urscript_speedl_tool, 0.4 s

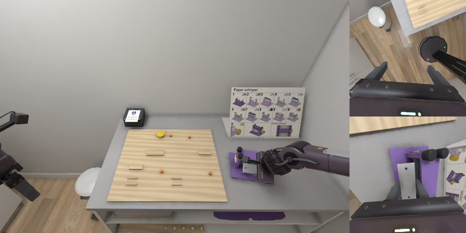R 369 659 418, 9 89 44, 15 -45 88, 41. L -385 386 204, 0 100 0, 89 0 -45, 110. Base. Camera 737, 0 64 77, 100 0 0

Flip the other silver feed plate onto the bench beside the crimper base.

speedl(in_tool([0.000, -0.004, 0.011, 0.00, 0.00, 0.00]), a=5) # right
rq_move(172) # right
speedl(in_tool([-0.001, 0.001, 0.000, 0.00, 0.00, 0.00]), a=5) # left
rq_move(0) # left
set_base([0.000, 0.000, 0.000])
